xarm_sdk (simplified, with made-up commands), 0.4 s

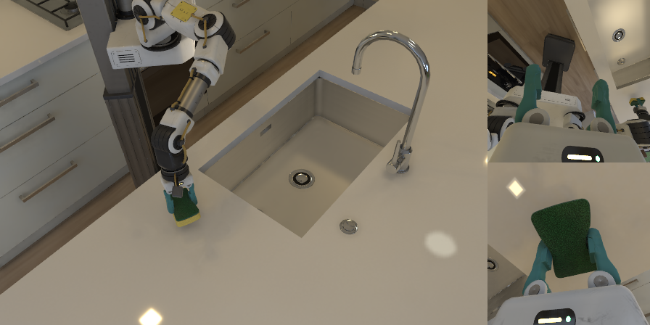R 115 -700 987, 3 -25 -97, -92 -38 7, 46. L 463 -37 1357, 0 0 -100, 0 -100 0, 72. Camera 276 -1438 1913, 1 68 -73, 100 -7 -5
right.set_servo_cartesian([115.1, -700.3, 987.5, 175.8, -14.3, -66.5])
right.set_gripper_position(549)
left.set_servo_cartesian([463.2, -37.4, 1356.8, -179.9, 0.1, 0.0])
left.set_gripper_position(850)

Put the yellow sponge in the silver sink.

right.set_servo_cartesian([196.8, -648.4, 993.3, 175.5, -14.2, -55.9])
right.set_gripper_position(532)
left.set_servo_cartesian([463.4, -37.3, 1356.7, -180.0, 0.0, 0.0])
